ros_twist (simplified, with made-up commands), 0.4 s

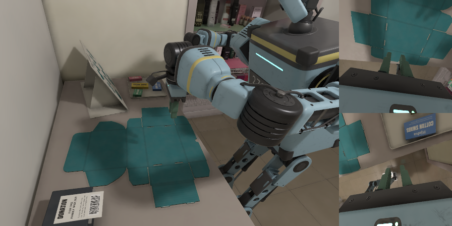R 351 -434 987, 29 18 -94, 4 -98 -18, 26. L 484 62 1066, 0 0 -100, 1 -100 0, 24. Base. Camera 619 628 1459, -18 -81 -56, -98 16 7

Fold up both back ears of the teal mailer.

right_twist: {linear: {x: 0.058, y: 0.040, z: -0.051}, angular: {x: 0.06, y: -0.09, z: 0.00}}
right_gripper: {position: 0.013}
left_twist: {linear: {x: 0.033, y: 0.049, z: -0.041}, angular: {x: 0.00, y: 0.00, z: 0.00}}
left_gripper: {position: 0.011}
cmd_vel: {linear: {x: 0.000, y: 0.000}, angular: {z: 0.000}}
